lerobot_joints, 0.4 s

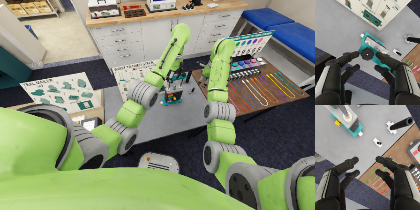R joints 0 29 48 40 125 141 144, 655 -198 264, 12 0 -99, 94 -32 11, 40, tips 19 -28 147, 18 28 147, -18 28 147, -18 -28 146. L joints -20 33 63 18 62 -150 -131, 600 12 312, 0 0 -100, 84 -54 -1, 38, tips 19 27 147, 18 -28 147, -18 -27 146, -18 26 146. Torso joints 739. Base. Camera 101 12 809, 49 10 -87, 19 -98 0
{"right_j1.pos": 0.0, "right_j2.pos": 28.6, "right_j3.pos": 47.9, "right_j4.pos": 39.9, "right_j5.pos": 125.2, "right_j6.pos": 141.2, "right_j7.pos": 144.0, "right_grip.pos": 31, "right_thumb_x.pos": 18.5, "right_thumb_y.pos": -28.0, "right_thumb_z.pos": 146.7, "right_index_x.pos": 18.4, "right_index_y.pos": 27.5, "right_index_z.pos": 147.0, "right_middle_x.pos": -18.4, "right_middle_y.pos": 27.7, "right_middle_z.pos": 146.6, "right_ring_x.pos": -18.4, "right_ring_y.pos": -28.2, "right_ring_z.pos": 146.3, "left_j1.pos": -19.7, "left_j2.pos": 33.1, "left_j3.pos": 62.8, "left_j4.pos": 17.6, "left_j5.pos": 61.9, "left_j6.pos": -150.3, "left_j7.pos": -130.9, "left_grip.pos": 30, "left_thumb_x.pos": 18.7, "left_thumb_y.pos": 26.6, "left_thumb_z.pos": 146.7, "left_index_x.pos": 18.4, "left_index_y.pos": -27.6, "left_index_z.pos": 146.6, "left_middle_x.pos": -18.4, "left_middle_y.pos": -26.7, "left_middle_z.pos": 146.3, "left_ring_x.pos": -18.4, "left_ring_y.pos": 26.2, "left_ring_z.pos": 146.1, "t1.pos": 738.7, "forward.pos": 0.0, "left.pos": 0.0, "turn_left.pos": 0.0}

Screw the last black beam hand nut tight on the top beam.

{"right_j1.pos": 0.0, "right_j2.pos": 28.8, "right_j3.pos": 48.4, "right_j4.pos": 39.5, "right_j5.pos": 124.8, "right_j6.pos": 141.8, "right_j7.pos": 143.5, "right_grip.pos": 31, "right_thumb_x.pos": 18.5, "right_thumb_y.pos": -28.5, "right_thumb_z.pos": 145.9, "right_index_x.pos": 18.4, "right_index_y.pos": 27.5, "right_index_z.pos": 147.1, "right_middle_x.pos": -18.4, "right_middle_y.pos": 28.3, "right_middle_z.pos": 146.5, "right_ring_x.pos": -18.4, "right_ring_y.pos": -28.3, "right_ring_z.pos": 146.2, "left_j1.pos": -19.3, "left_j2.pos": 38.4, "left_j3.pos": 60.5, "left_j4.pos": 12.0, "left_j5.pos": 57.0, "left_j6.pos": -143.9, "left_j7.pos": -86.7, "left_grip.pos": 30, "left_thumb_x.pos": 18.5, "left_thumb_y.pos": 27.3, "left_thumb_z.pos": 146.4, "left_index_x.pos": 18.4, "left_index_y.pos": -27.4, "left_index_z.pos": 146.7, "left_middle_x.pos": -18.4, "left_middle_y.pos": -26.3, "left_middle_z.pos": 146.5, "left_ring_x.pos": -18.4, "left_ring_y.pos": 25.6, "left_ring_z.pos": 145.6, "t1.pos": 735.0, "forward.pos": 0.2, "left.pos": 0.1, "turn_left.pos": 0.0}
